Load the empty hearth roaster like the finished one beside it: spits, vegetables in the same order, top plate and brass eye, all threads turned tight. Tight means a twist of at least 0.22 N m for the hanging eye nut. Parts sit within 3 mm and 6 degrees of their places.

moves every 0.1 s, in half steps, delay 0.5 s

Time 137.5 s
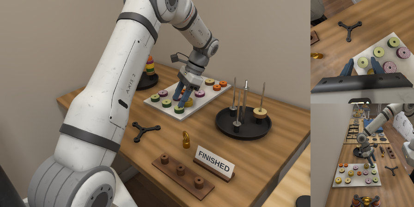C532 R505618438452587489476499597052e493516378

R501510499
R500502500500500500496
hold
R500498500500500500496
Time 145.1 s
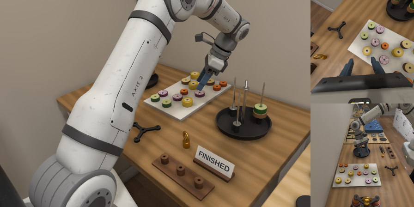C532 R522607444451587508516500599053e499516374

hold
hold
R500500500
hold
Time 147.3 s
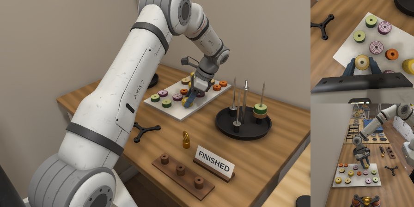C532 R514626449451587507514500599041e500524380

R570402453500512500500
R575408450499512501500
R582418446499512501500
R588430443500514500500
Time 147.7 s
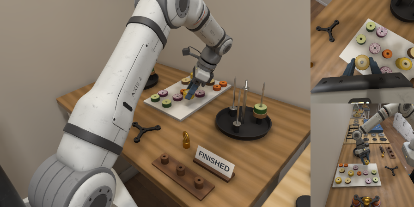C532 R517614447452587508515499599041e499518376

R595442439500514500500
R598454436500514500500
R602470434500514500500
R602484434500512500500
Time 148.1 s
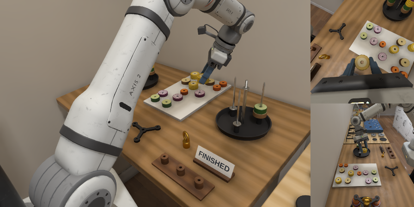C532 R531594438452587512523499597041e501511366

R591500440500508500500
R574514452500506500500
R546524469
R524526484
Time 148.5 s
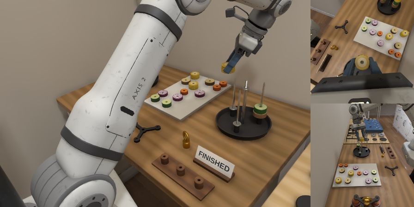C532 R550582426453587517532499595041e508509357

R508518494
hold
hold
hold
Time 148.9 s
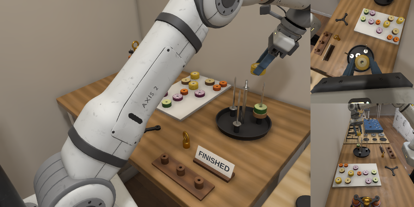C532 R569581413454587520539499592041e518515352

hold
hold
hold
R499510499
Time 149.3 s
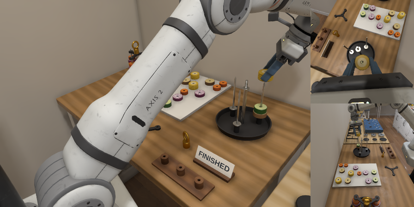C532 R572585411455587520539499592041e520517352

R499524499
R499534499
R500540500
R500554500
R500568500
R500572500
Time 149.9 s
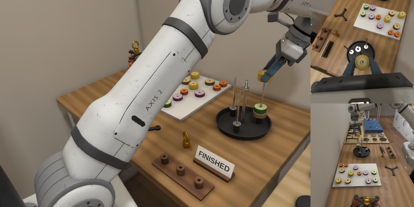C532 R572587411455587520539499592041e520517352

R500564500
R499550499
R499534499
R500518500
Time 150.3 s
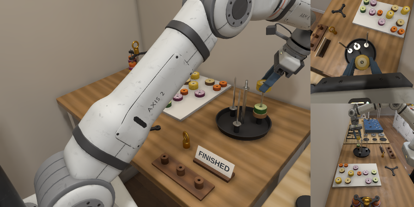C532 R572598411455587520539499592041e522520353

R500510500499500499510
hold
R499502499500500500500
hold
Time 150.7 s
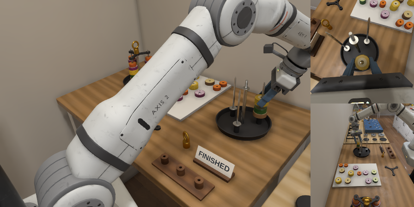C532 R572609411455587520539499592041e524524354

R500500500
hold
hold
hold
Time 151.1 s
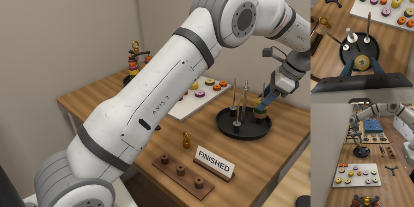C532 R572610411455587520539500592051e524524355

R507478496
R515456493
R527426490
R528406494
R506394514
R475398537500500500503
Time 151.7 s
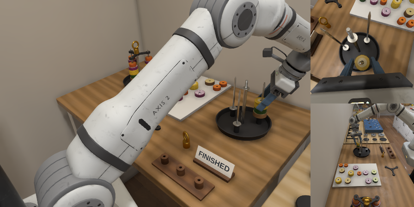C532 R572610411455587520539499592051e525524355

R443428568
R427464588
R416494599
R412508604
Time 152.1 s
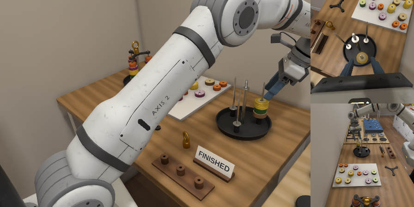C532 R576597410455587520539499592051e525523353

R412522601
R416538599
R420554595
R424568591
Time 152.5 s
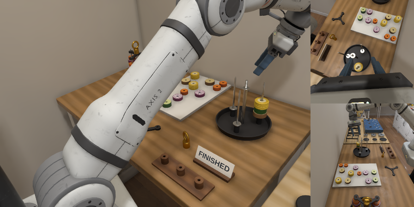C532 R567582422455587520539499592054e518518357

R431582581
R439592572
R450592558
R463584545
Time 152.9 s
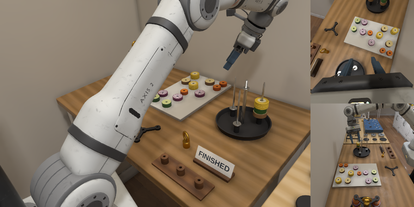C532 R549586443455587519539500592054e510519367

R479564524
R490546510
R499522501
R500508500
